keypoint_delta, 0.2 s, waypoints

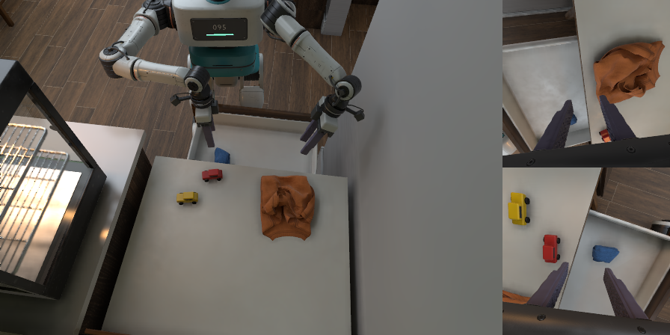R -130 988 693, 8 99 -10, -5 10 99, 66. L 198 949 633, -35 93 -14, -8 -17 -98, 50. Base. Camera 1829, 1 87 50, 100 -1 0

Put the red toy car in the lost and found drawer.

R497502474503502504501499504 L500500500 B500500500
